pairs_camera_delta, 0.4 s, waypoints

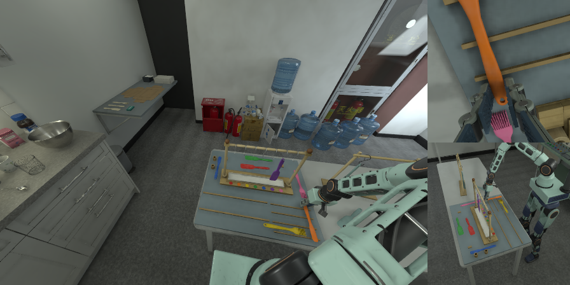R 525 354 812, 3 59 81, -99 -11 12, 19. Base. Camera 1598, 0 -74 -67

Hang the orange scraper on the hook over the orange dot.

position x=-27 y=-38 z=-24 rotation rx=+0.7 ry=+0.4 rz=-0.1 grip=-7 | base forward=+0 left=+0 turn_left=+0.0
